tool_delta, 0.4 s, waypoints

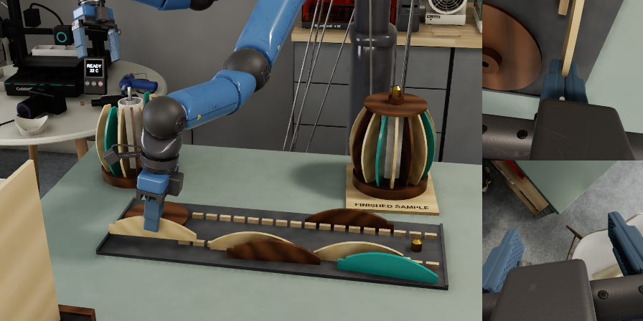R -378 521 1727, 14 85 -51, -66 -31 -69, 94. L -185 677 1139, -17 98 3, -20 0 -98, 5. Base. Camera 1593, -1 43 90, 100 2 0

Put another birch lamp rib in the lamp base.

R500500500 L497475456489510513495 B500500500
